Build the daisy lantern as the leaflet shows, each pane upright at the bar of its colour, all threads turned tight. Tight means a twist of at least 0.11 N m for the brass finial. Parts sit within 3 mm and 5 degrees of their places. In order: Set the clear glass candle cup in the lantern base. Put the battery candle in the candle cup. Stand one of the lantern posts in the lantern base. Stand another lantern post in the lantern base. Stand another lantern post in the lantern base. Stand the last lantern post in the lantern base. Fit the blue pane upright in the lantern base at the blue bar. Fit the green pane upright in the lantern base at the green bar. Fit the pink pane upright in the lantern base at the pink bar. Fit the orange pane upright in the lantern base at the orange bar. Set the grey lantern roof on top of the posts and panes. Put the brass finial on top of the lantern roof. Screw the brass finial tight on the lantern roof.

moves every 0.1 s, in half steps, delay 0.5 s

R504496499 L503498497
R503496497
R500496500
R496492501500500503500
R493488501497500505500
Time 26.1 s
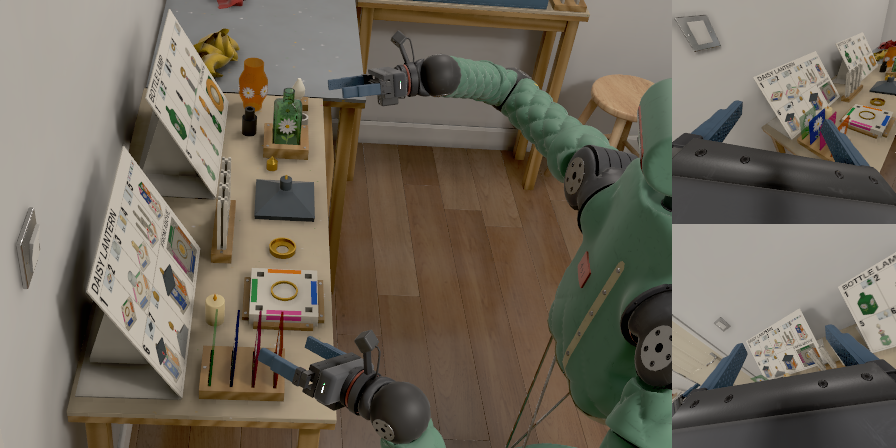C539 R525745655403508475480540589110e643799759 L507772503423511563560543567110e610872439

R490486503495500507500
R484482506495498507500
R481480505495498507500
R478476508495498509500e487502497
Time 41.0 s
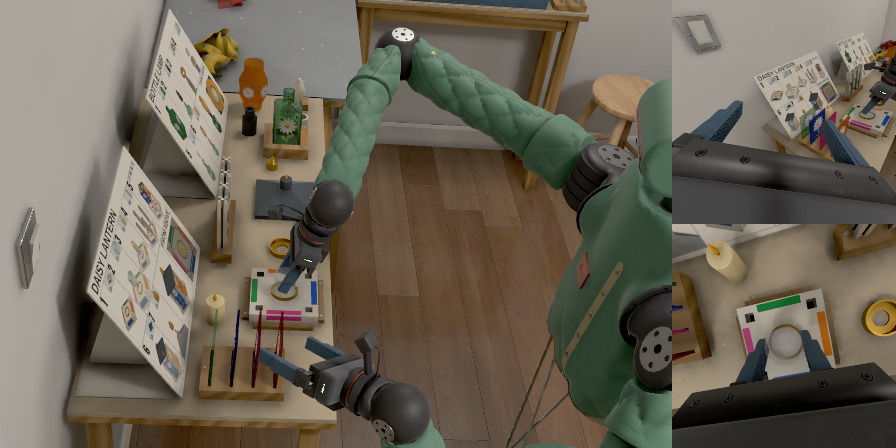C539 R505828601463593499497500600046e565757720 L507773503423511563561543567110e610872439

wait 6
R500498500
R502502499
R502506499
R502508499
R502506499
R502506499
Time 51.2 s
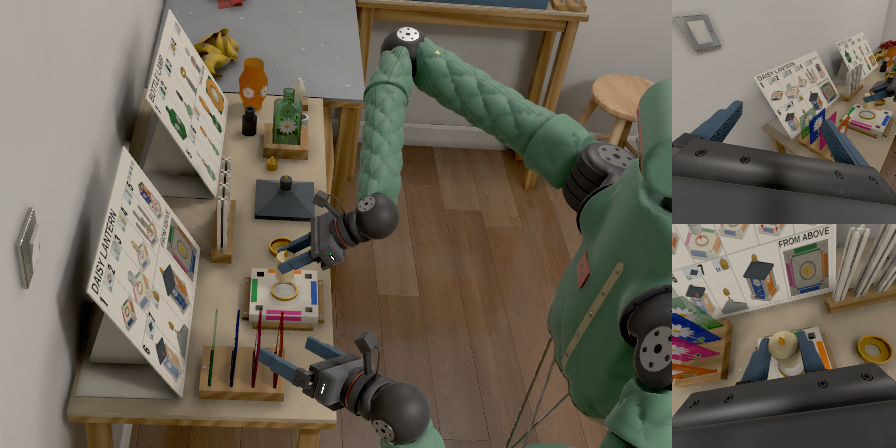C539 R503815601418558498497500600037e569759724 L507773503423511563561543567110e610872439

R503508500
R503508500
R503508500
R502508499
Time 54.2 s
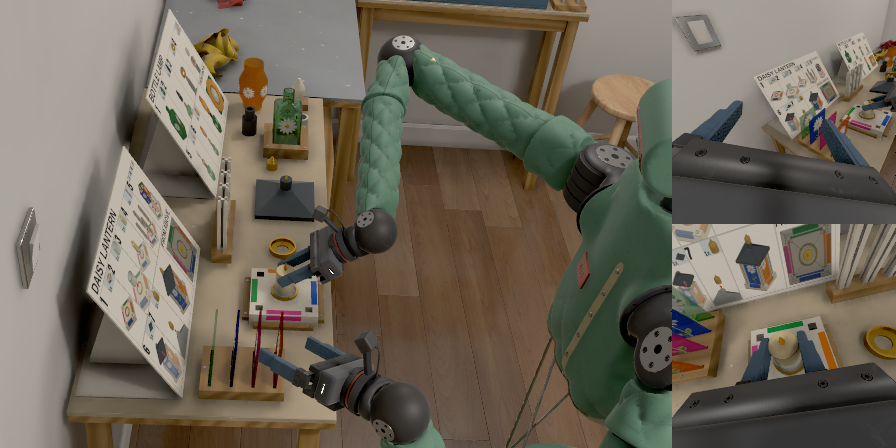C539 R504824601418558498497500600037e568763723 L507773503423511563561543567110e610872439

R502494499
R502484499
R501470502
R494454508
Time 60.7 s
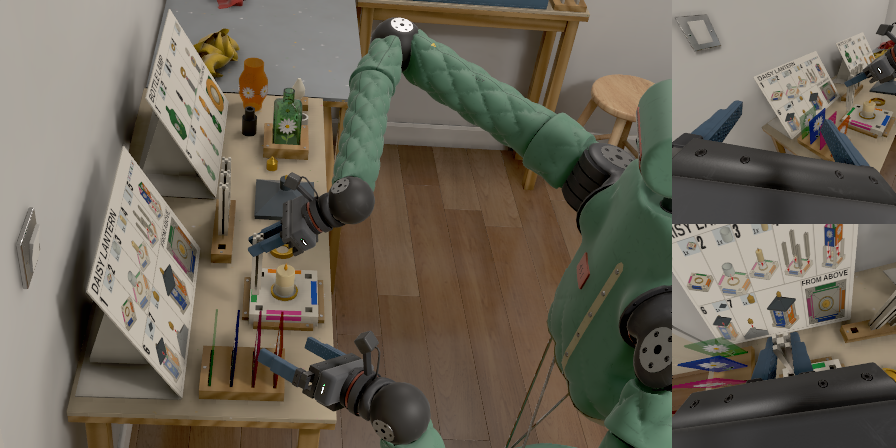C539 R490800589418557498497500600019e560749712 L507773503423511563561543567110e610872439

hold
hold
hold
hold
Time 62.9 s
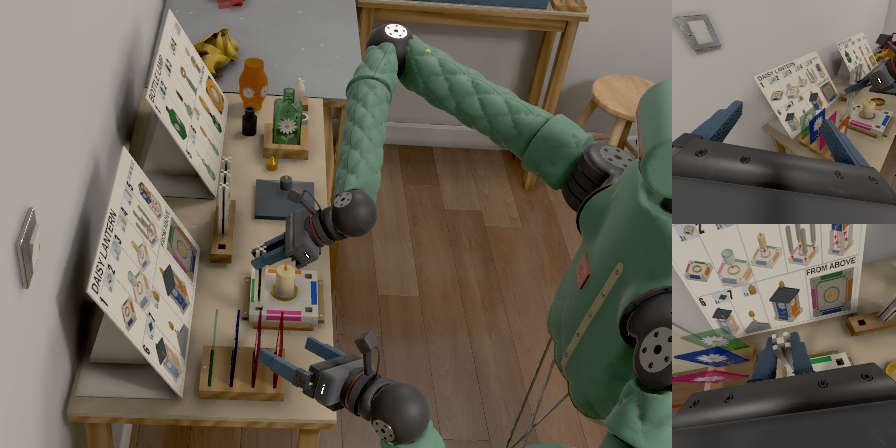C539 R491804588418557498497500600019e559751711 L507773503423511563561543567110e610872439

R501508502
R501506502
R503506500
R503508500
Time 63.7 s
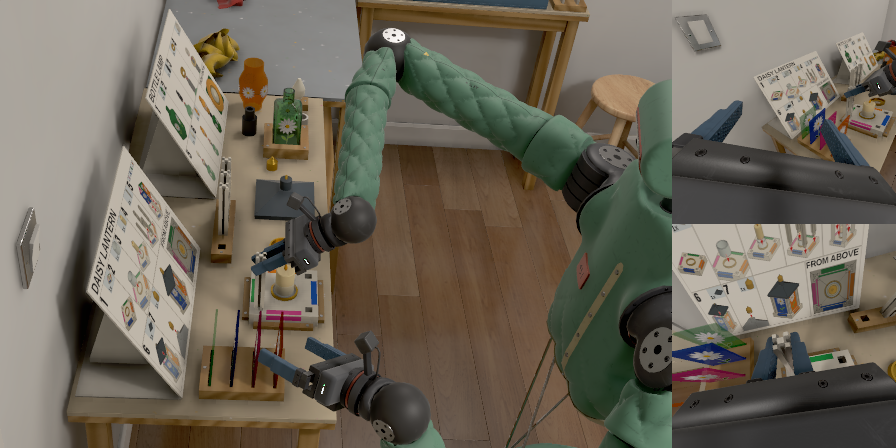C539 R491807588418557498497500600019e559754711 L507773503423511563561543567110e610872439

hold
hold
R502500499500500500513
hold
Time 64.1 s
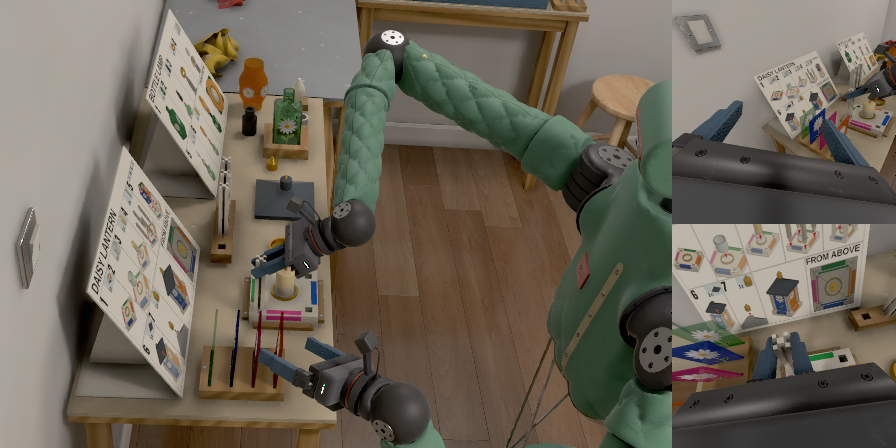C539 R491810588418557498497500600019e559754711 L507773503423511563561543567110e610872439

hold
R501498502
hold
hold
hold
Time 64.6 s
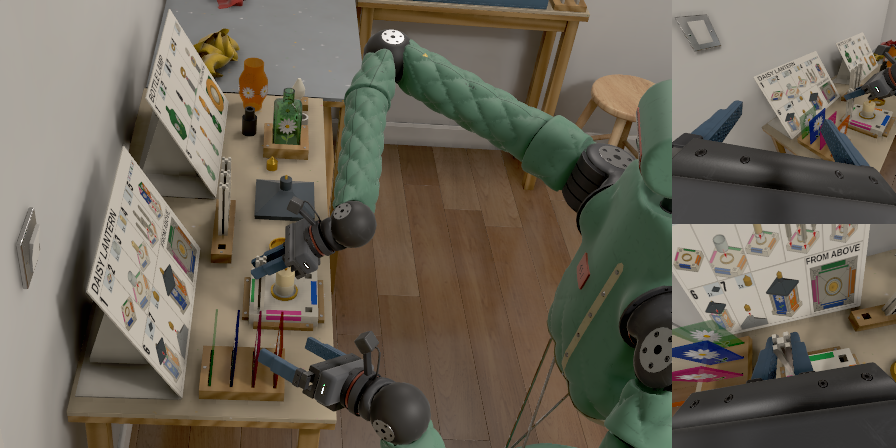C539 R491810588418557498497500600019e559754711 L507773503423511563561543567110e610872439

R503484500
R503468500
R501446502e503476497
R500428506e509466505
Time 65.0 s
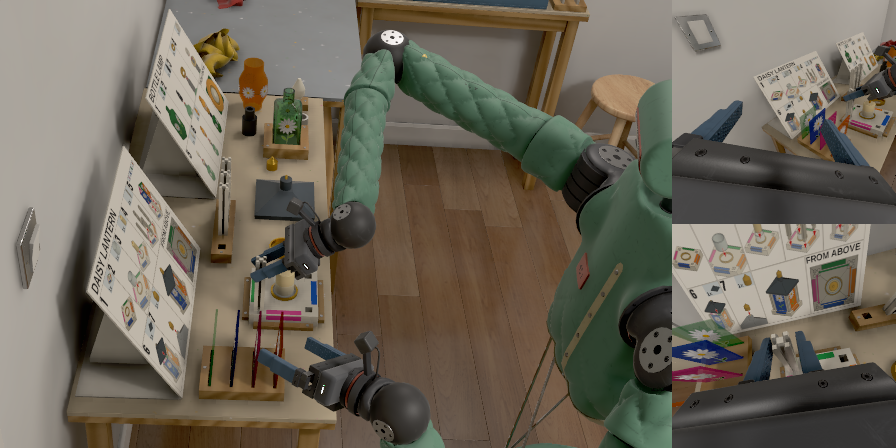C539 R491810588418557498497500600032e559755711 L507773503423511563561543567110e610872439

R493430526e522472520
R486446551e536486540
R478468576e548502554
R474486590e555512559
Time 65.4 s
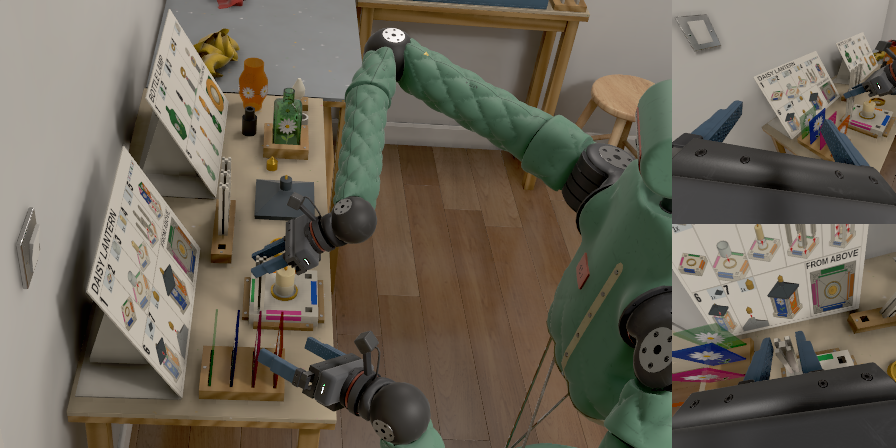C539 R491806588418557498497500600032e559753711 L507773503423511563561543567110e610872439

R473500598e559522560
R472506597e559528560
R472510594e556526555
R472512594e554526549
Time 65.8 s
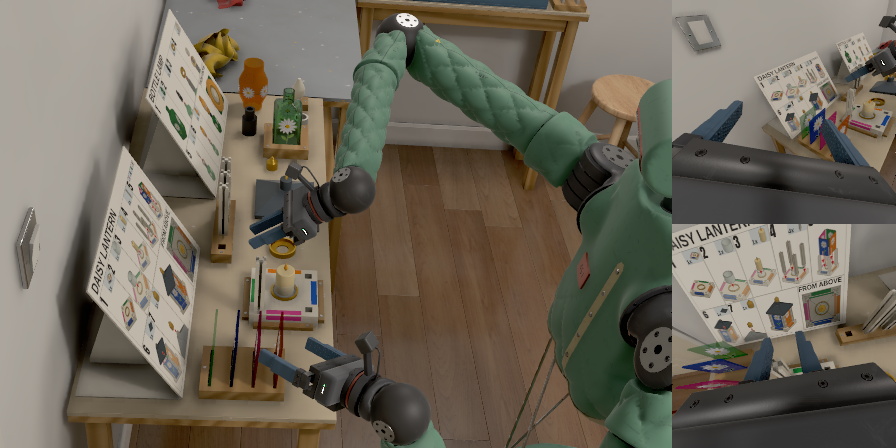C539 R488793596418557498497500600032e565747717 L507773503423511563561543567110e610871439

R473512596e553526544
R474514590e546524537
R476512580e539518528
R480508564e528510518
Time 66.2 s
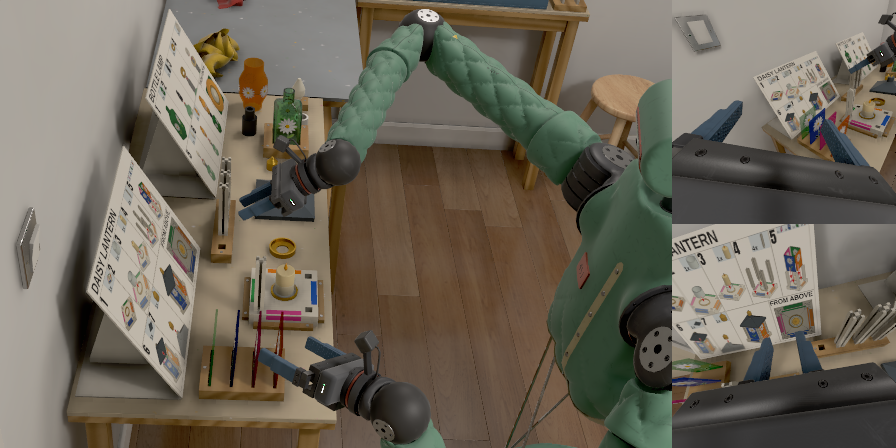C539 R482794617418557497497500600032e578750731 L507772503423511563561543567110e610872439

R486502543
R494498524
R501500510
R501498502
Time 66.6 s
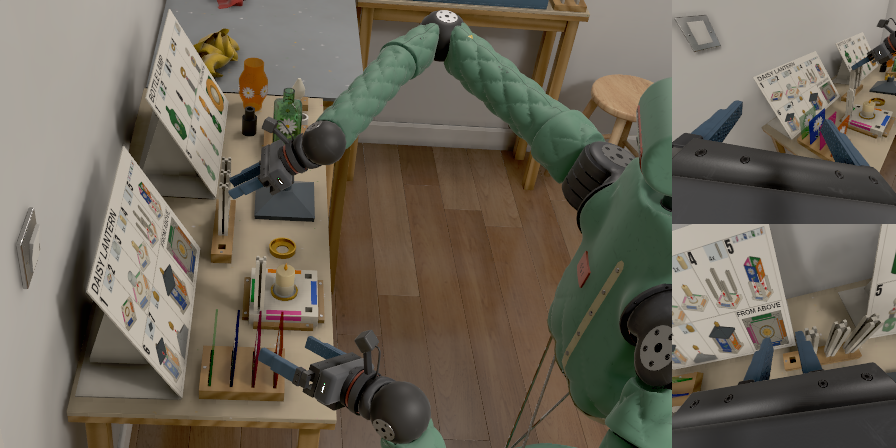C539 R475798639418557497497500600032e594756743 L507772504423511563560543567110e610871439

R502496499
hold
hold
hold
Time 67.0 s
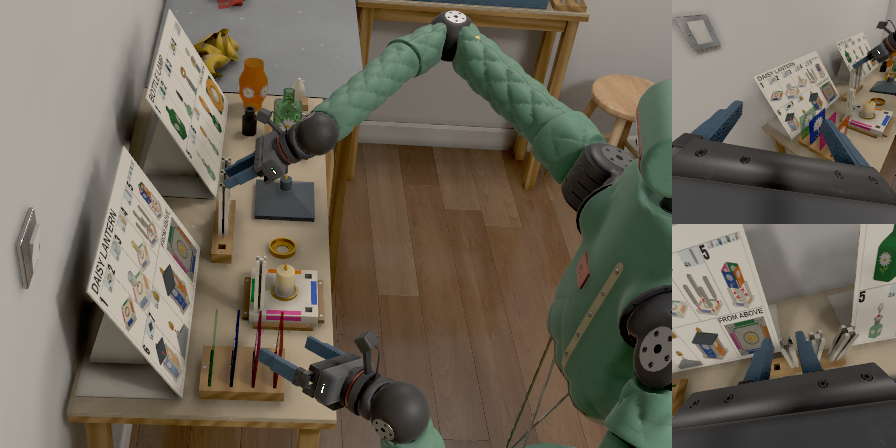C539 R473799646418557498497500600032e597757745 L507773503423511563561543567110e610872439

hold
R502496496
R502496493
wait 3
R500502500
R496510498
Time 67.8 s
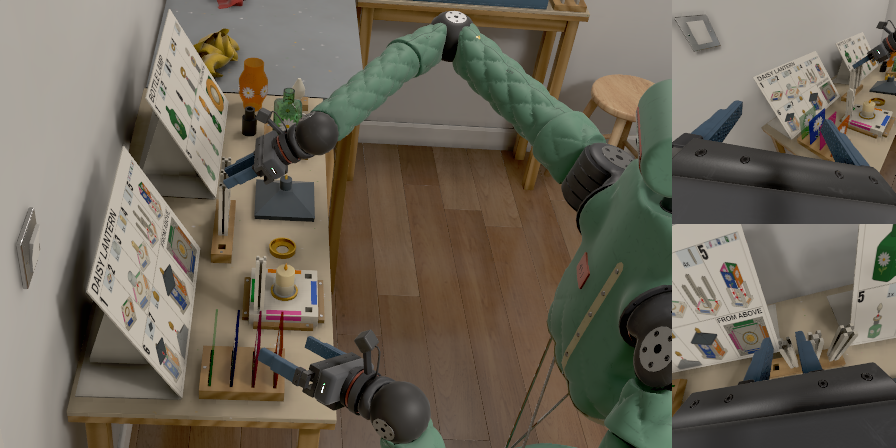C539 R473799646418557498497500600032e597757745 L507773504423511563561543567110e610872439

R491524495
R488534495
R486536496
R489530496
R493520495e480504488
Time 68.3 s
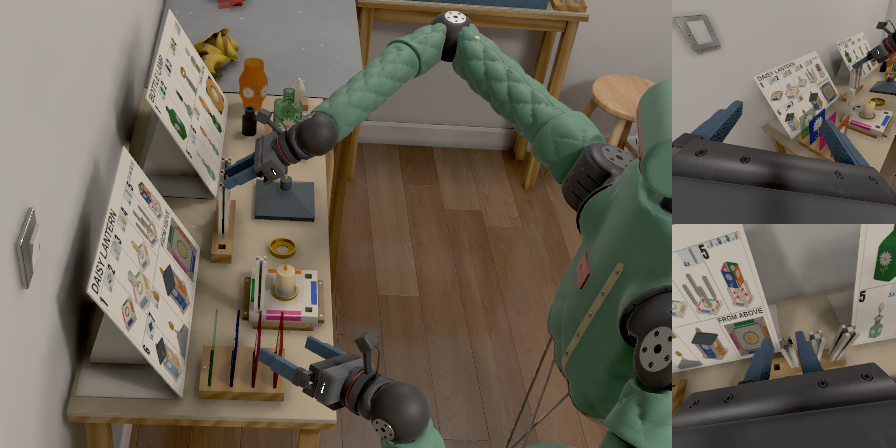C539 R472800646418557498497500600032e597758745 L507772504423511563561543567110e610872439

R497510497
R500500497
hold
R502498499500500500468
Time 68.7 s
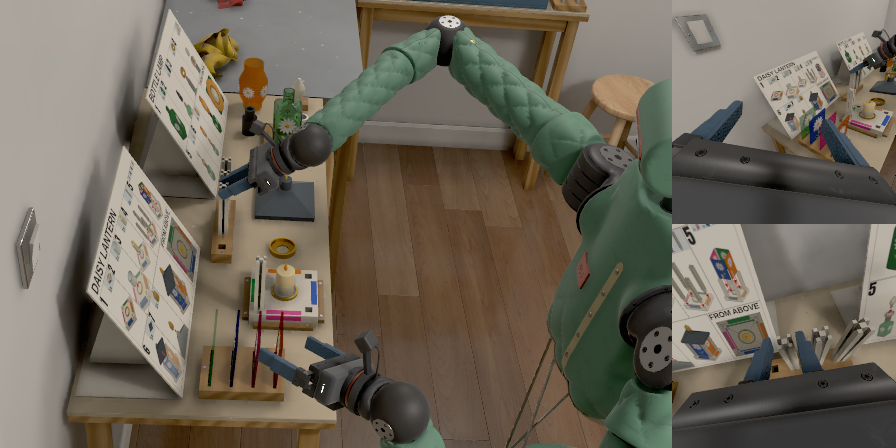C539 R469806645418557498497500600032e594760743 L507773504423511563561543567110e610872439

hold
R502496499
hold
hold
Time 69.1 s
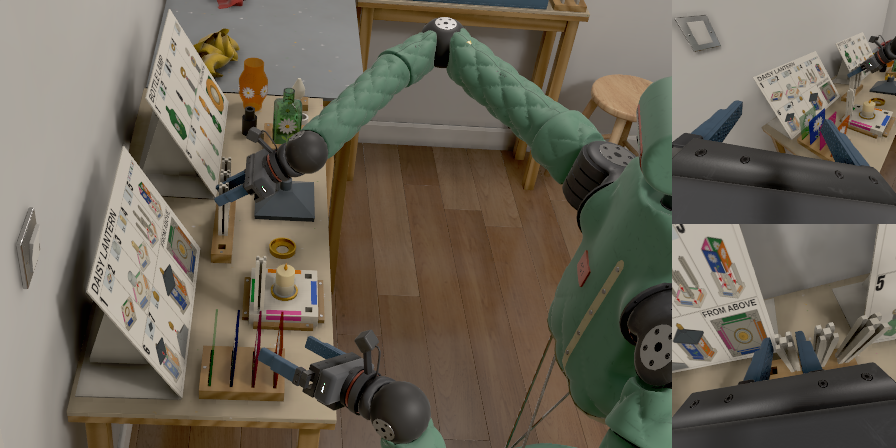C539 R468810645418557498497500600032e593761743 L507772504423511563560543567110e611871439

hold
R503482497
R502466496
R506452492
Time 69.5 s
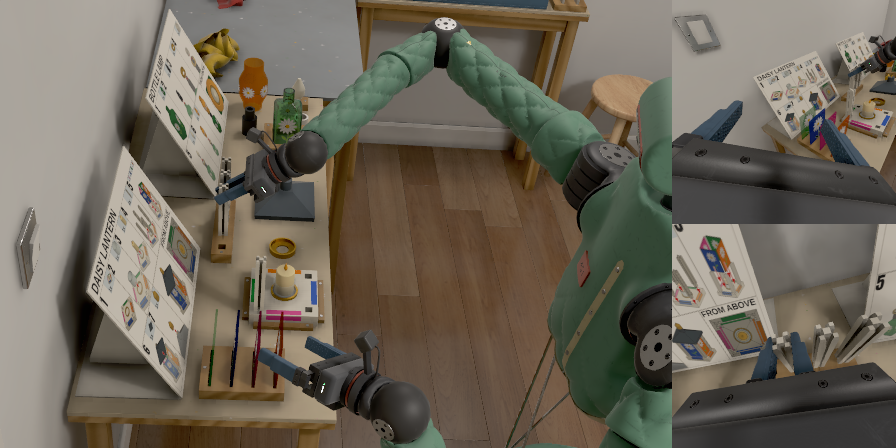C539 R468810645418557498497500600019e593761743 L507772504423511563561543567110e611871439

R511444483e495478494
R528450461
R544462437
R555476422
R560490419e458488472
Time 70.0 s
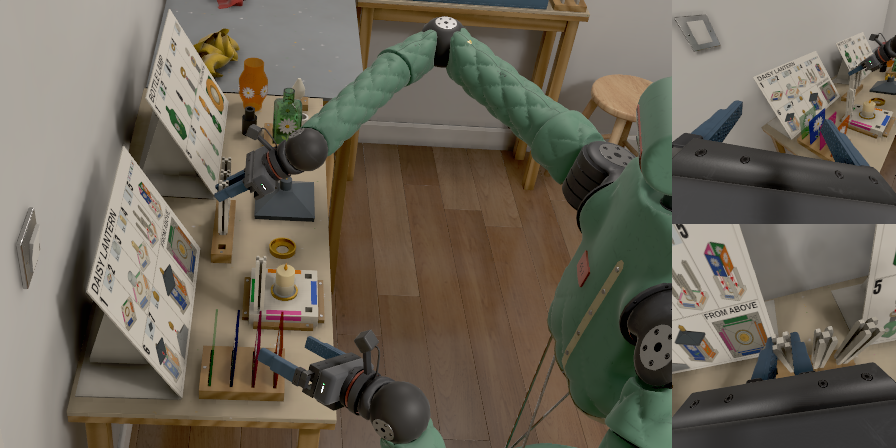C539 R468806645418557498498499600019e593759743 L507772504423511563561543567110e611871439

R558498417e453484466
R555500420e452488465
R547512435e456502466
R534520453e465506474
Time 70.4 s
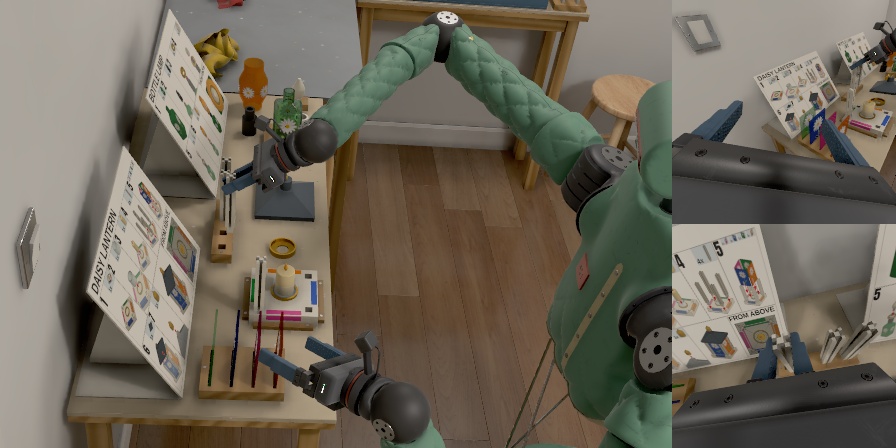C539 R474798637418557498497500600019e591756741 L507772503423511563560543567110e609872438

R518524475e475508479
R506520492
R504512499
R503502500
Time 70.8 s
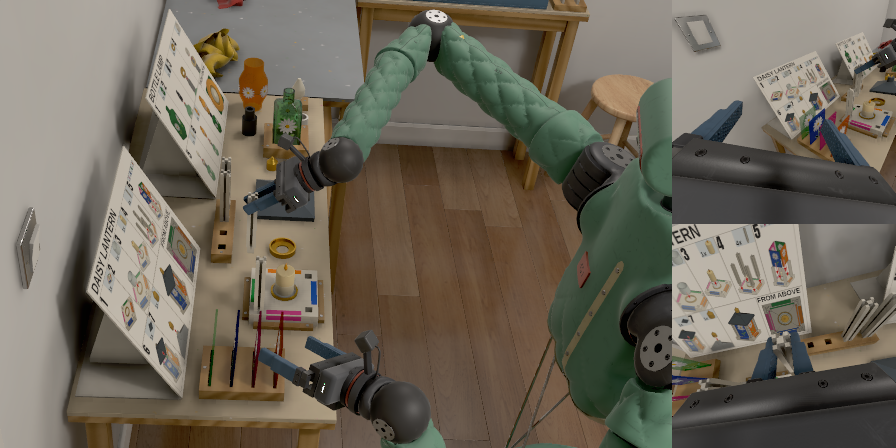C539 R486797619418557498497500600019e583753735 L507773504423511563561543567110e610872439

hold
hold
hold
hold
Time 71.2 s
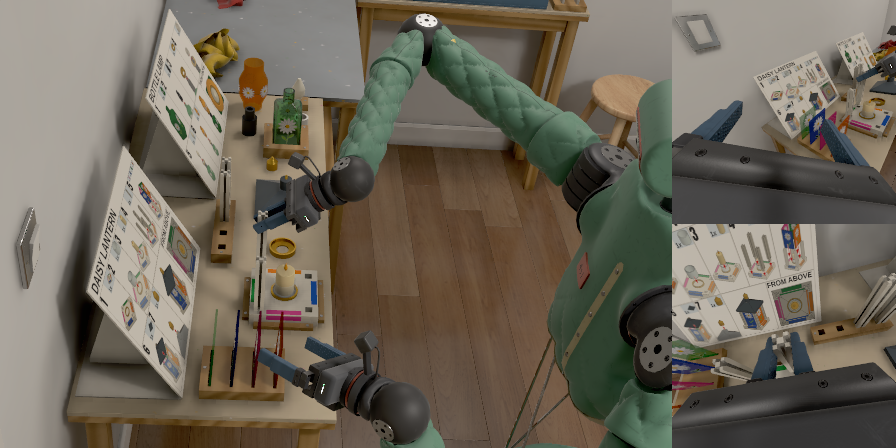C539 R490802613418557498498500600019e578754731 L507773503423511563561543567110e610872439

hold
R501498502
hold
hold
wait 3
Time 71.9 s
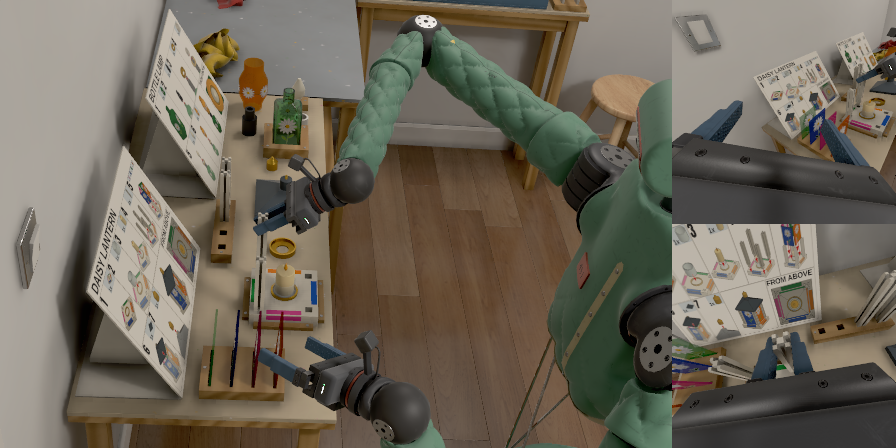C539 R490803613418557498497500600019e578754731 L507773503423511563561543567110e610872439

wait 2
R503498500
R504502499
R504504499
R503506500
R502506499
R502506499
R502506499
R503508500
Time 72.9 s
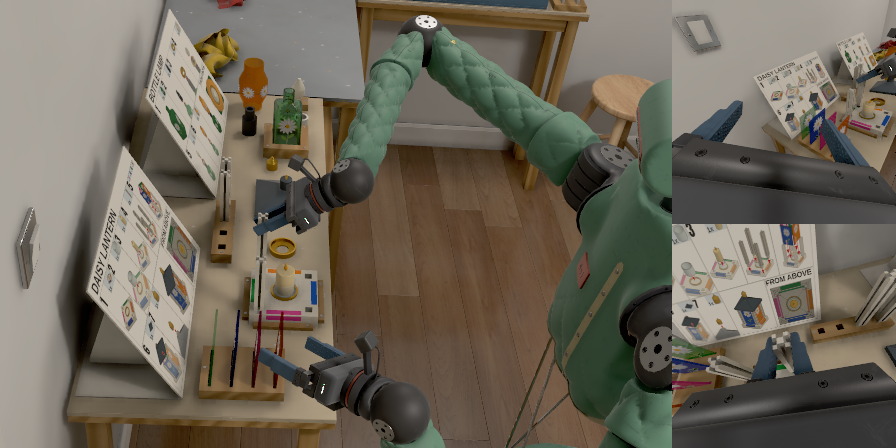C539 R490803613418557498497500600019e579755732 L507773503423511563561543567110e610872439

R503508500
R503506500
R503506500
R502506499
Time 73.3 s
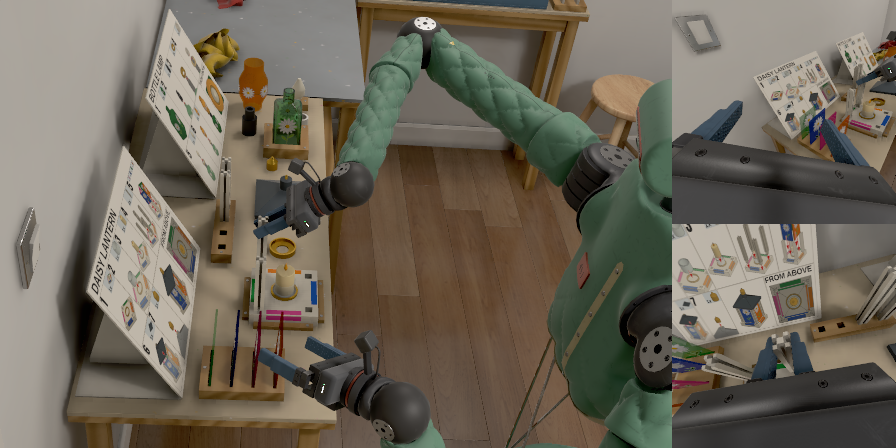C539 R490805613418557498497500600019e578756732 L507773503423511563561543567110e610872439

R502506499
R502504499
hold
R503498500
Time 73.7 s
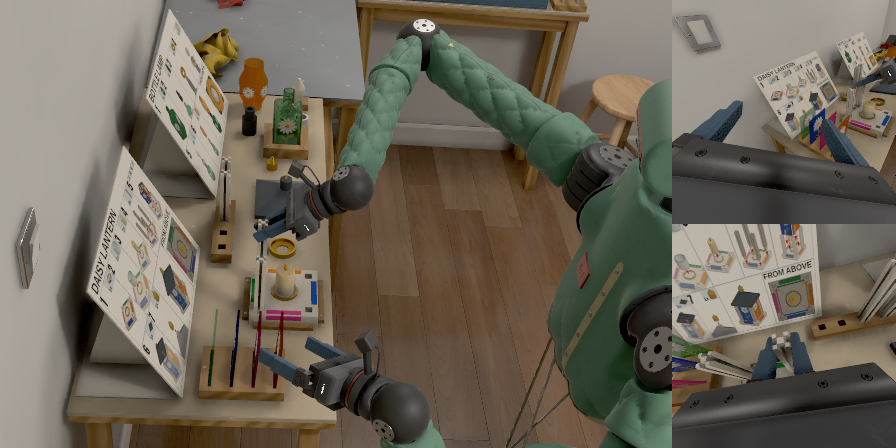C539 R490808613418557497497501600019e578757732 L507773503423511563561543567110e610872439

hold
hold
R502496499502500499513
hold
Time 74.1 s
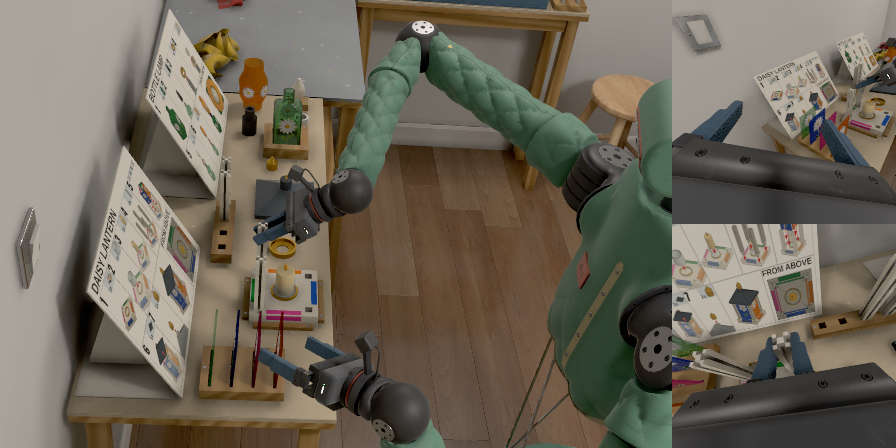C539 R490810613418557498497500600019e578758732 L507773503423511563561543567110e610872439

hold
R503498500
hold
hold
hold
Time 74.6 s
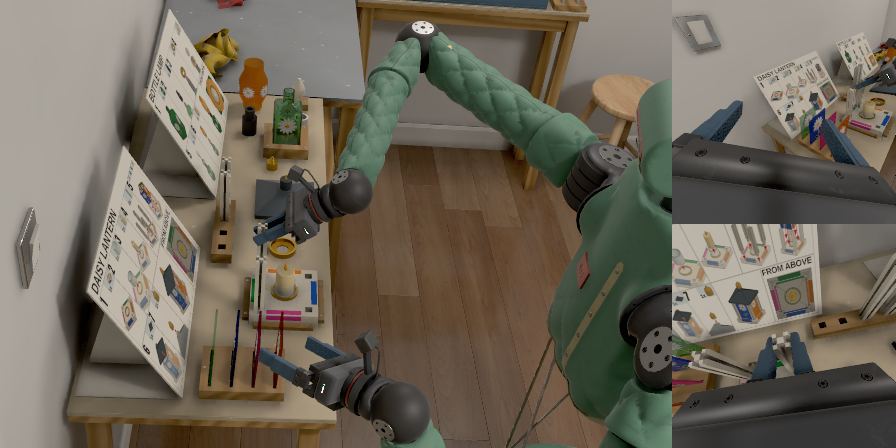C539 R490810613418557498497500600019e578758732 L507773503423511563561543567110e610872439

hold
hold
hold
R502484499e495490494
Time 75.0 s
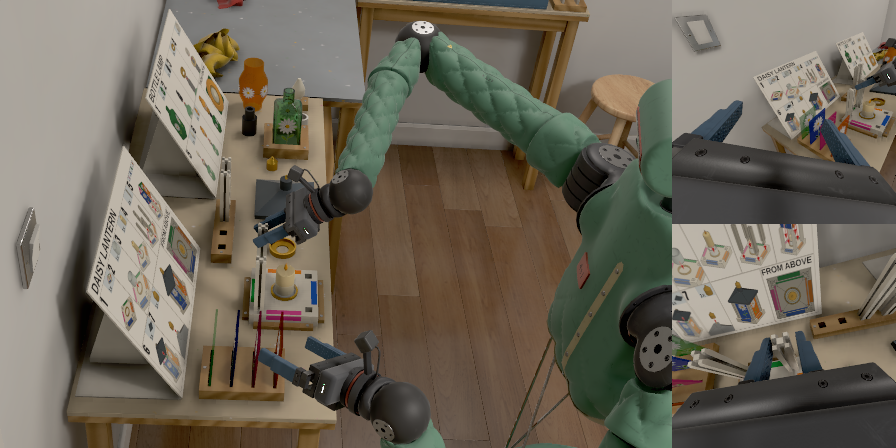C539 R490810613418557498497500600032e578758732 L507773503423511563561543567110e610872439

R502468499
R503444500
R501430504e507474502
R492432522e519476513
R485448544e530486520
R474468569e543502532
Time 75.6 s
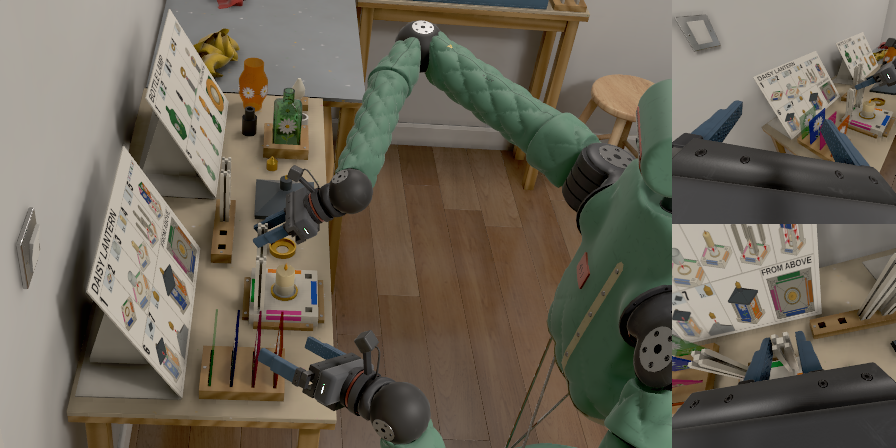C539 R490808613418557498497500600032e578756732 L507773503423511563561543567110e610872439

R467488585e548514535
R463502593e551524538
R465510592e545524532
R467514588e542520528
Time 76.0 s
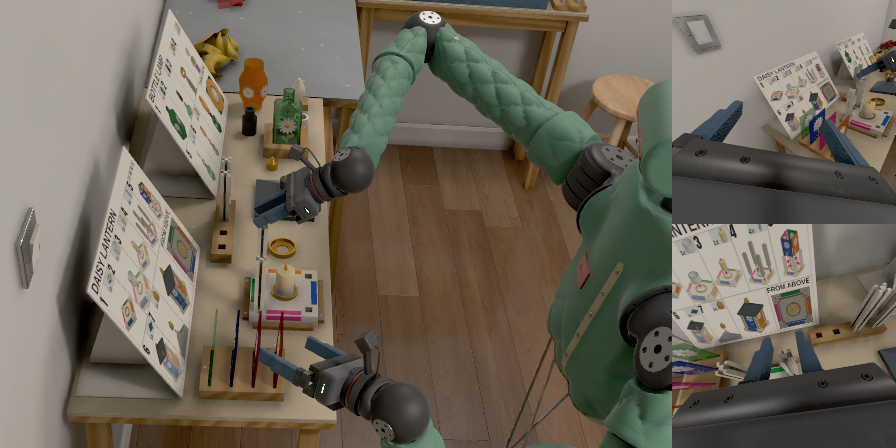C539 R489795617418557498497500600032e583751735 L507773503423511563561543567110e610872439

R469514584502500499500e534520521
R472512573e527514517
R478510558
R485506538
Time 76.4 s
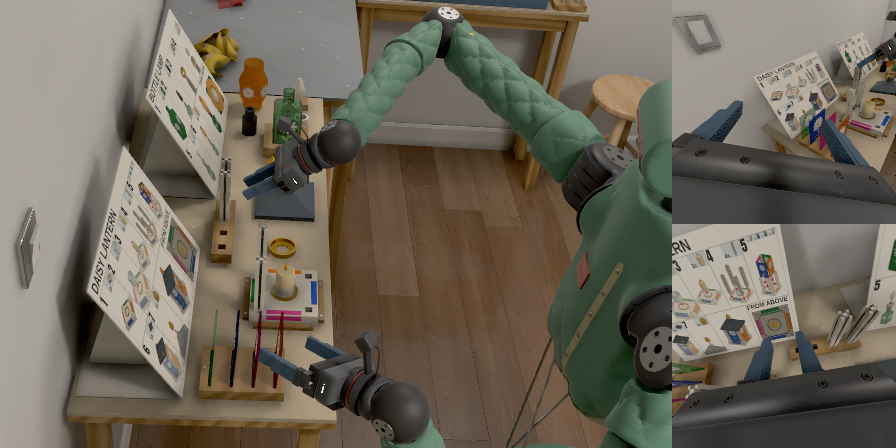C539 R481794635418558498497500600032e596755744 L507772503423511563561543567110e610872439

R492502525
R498498510
hold
hold
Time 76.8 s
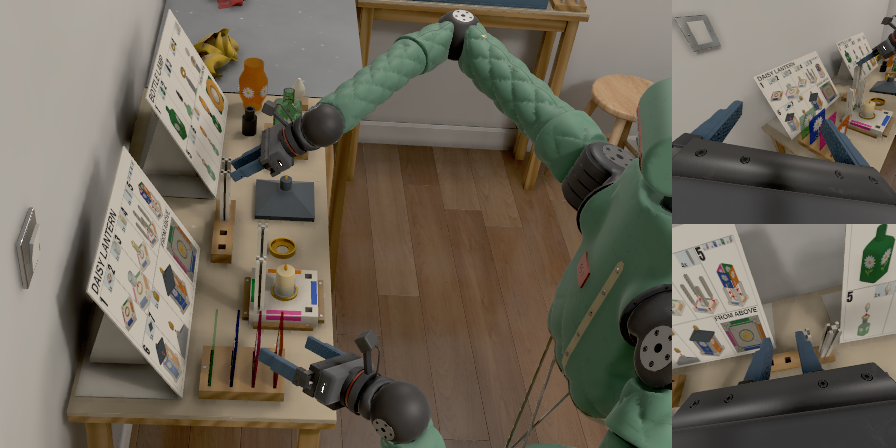C539 R474797653419558498497500600032e604758749 L507773504423511563561543567110e610872439

hold
hold
hold
hold
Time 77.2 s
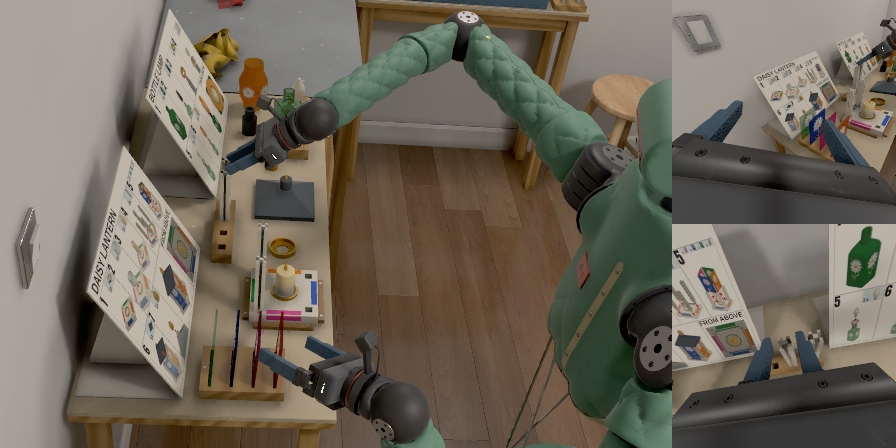C539 R473798658419558498497500600032e605759749 L507773504423511563561543567110e610872439

R502496496
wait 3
R500502497
R497512497
R491524495
R486534496
R485536497e478504490
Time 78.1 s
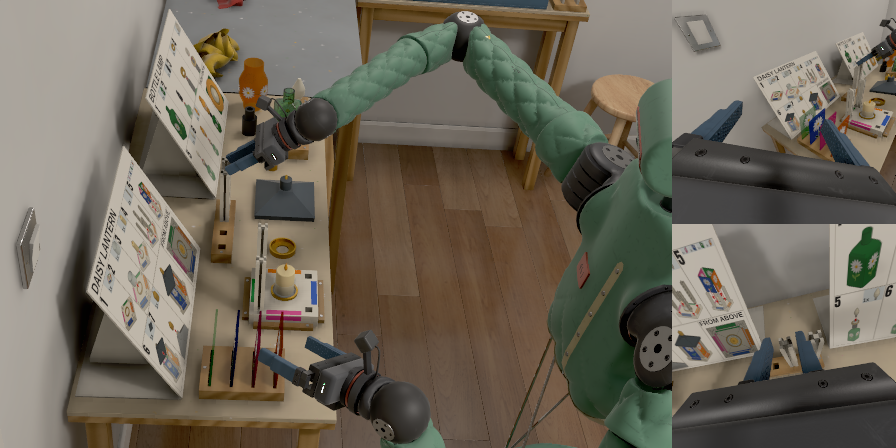C539 R472798658419558498497500600032e605759749 L507773504423511563561543567110e610872439

R487530497
R493518495
R497510497
R499502498
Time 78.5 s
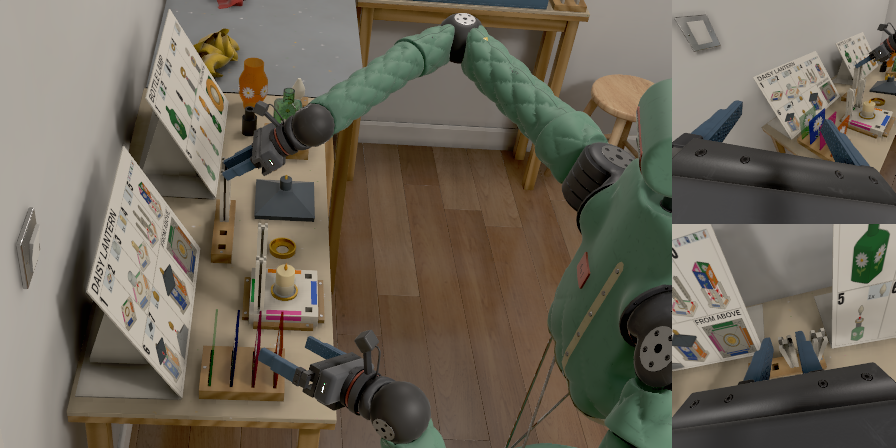C539 R471803657419558498497500600032e604760749 L507772504423511563560543567110e610872439

hold
hold
R503496497500500500468
hold
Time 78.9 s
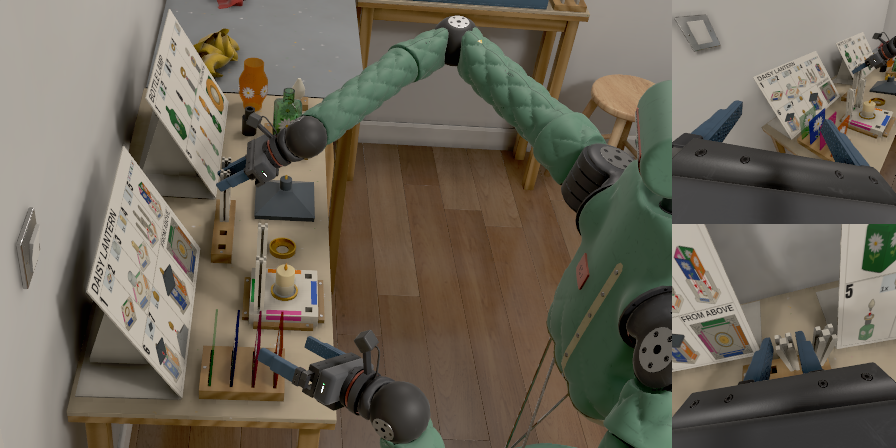C539 R468809657419558498497499600032e601761747 L507772504423511563561543567110e609872438

hold
hold
hold
hold
hold
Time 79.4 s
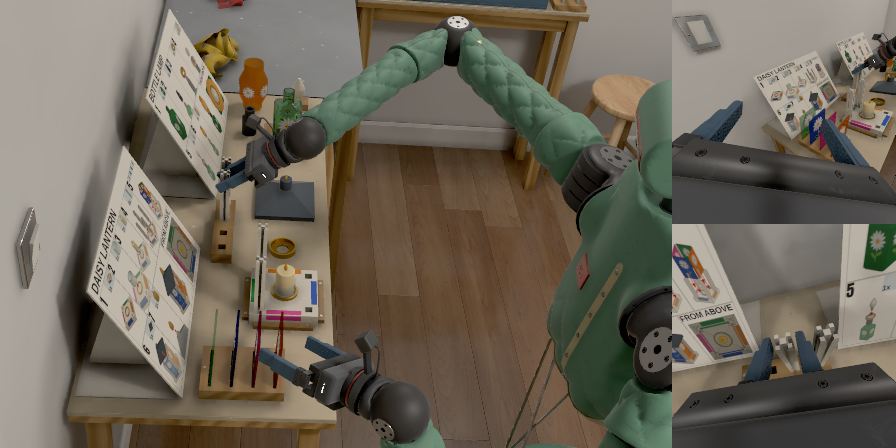C539 R468810657419558498497500600029e600761747 L507773504423511563561543567110e610872438

hold
R502480499
R502460499
R503430497
R506408495e495470494
R509394489e495464494
R513390481e494462492
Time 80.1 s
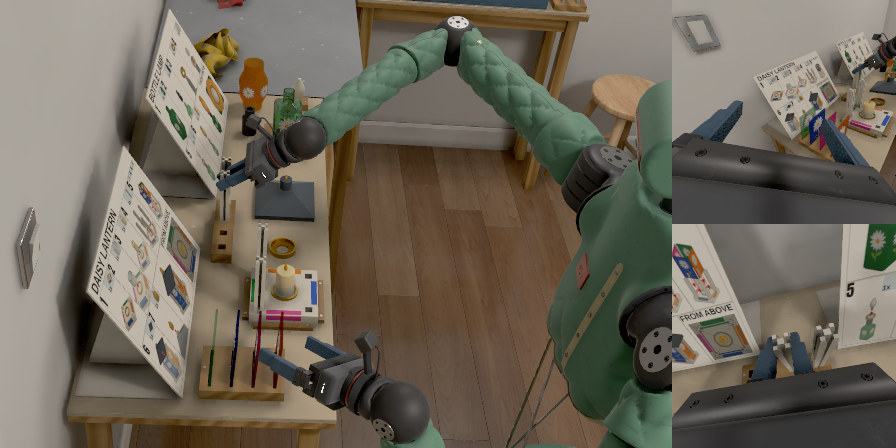C539 R468809657419558498497500600019e601761747 L507773504423511563561543567110e610872439

R521394469
R529398460500500500500
R539406447
R545420436e475462479
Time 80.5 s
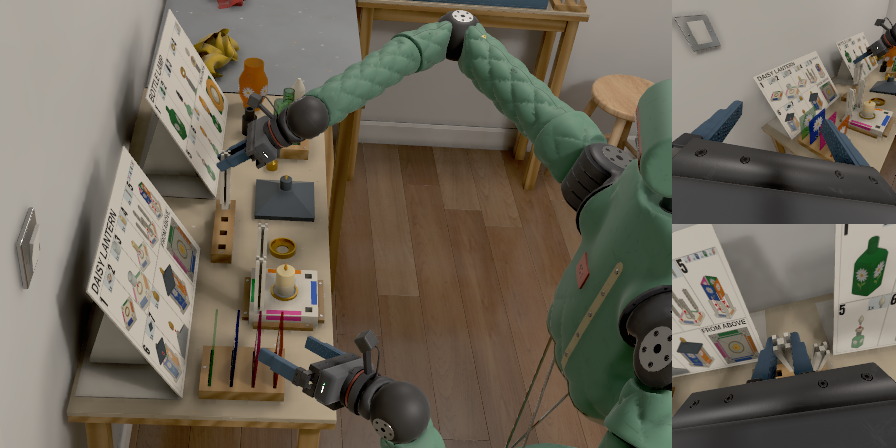C539 R469791656419558498497500600019e602755747 L507772504423511563560543567110e610872439

R552436425e471458475
R560452419e468460472
R563470413
R563480410
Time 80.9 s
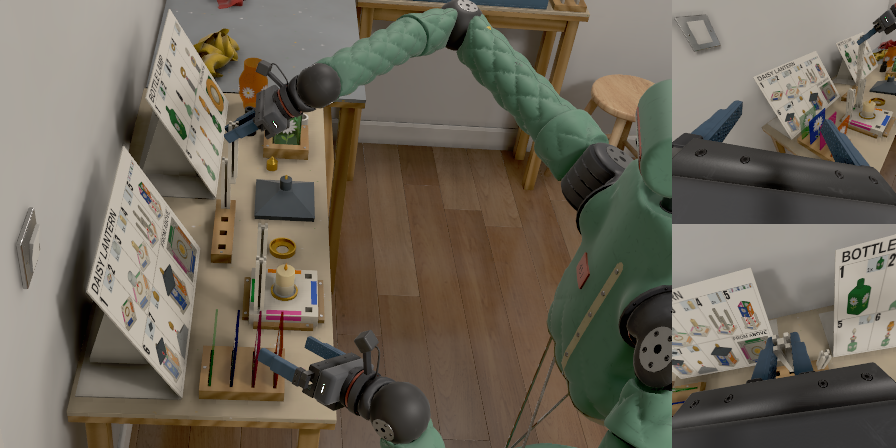C539 R473772649419558498497500600019e601750746 L507773503423511563561543567110e610872439

R565492409e454472460
R565502409e452470459
R563514410e447474453
R561526415e445480450
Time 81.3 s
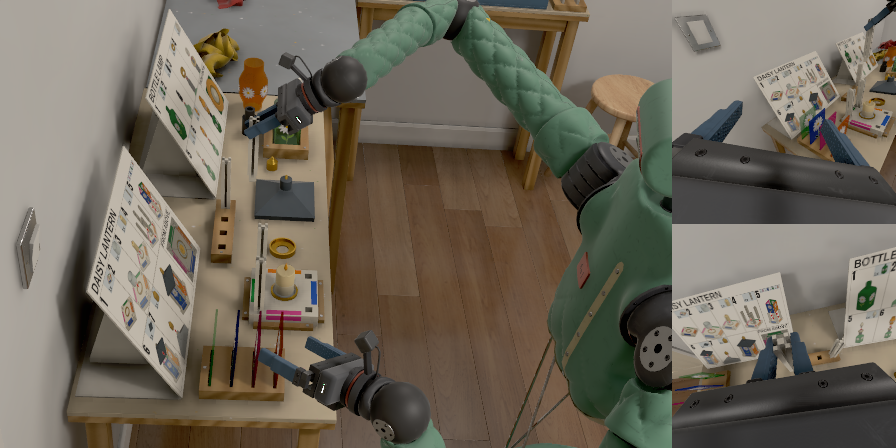C539 R485760633419558498497500600019e596741741 L507773503423511563560543567110e610872439

R558542420e442488447
R555556425e439496446
R547572437e440512451
R538586449e443526454
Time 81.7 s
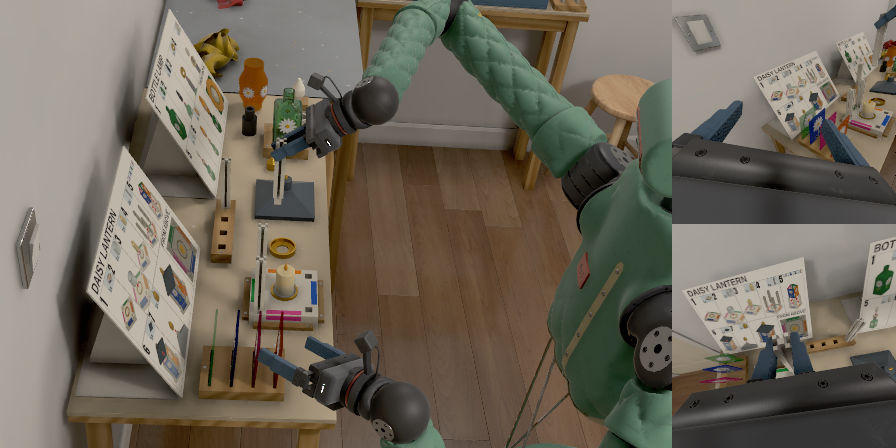C539 R500760611419558498497500600019e585733731 L507772503423511563560543567110e610872439

R529596463e448538460
R519596476e457544474
R513590487e465548480
R508578494e473546486
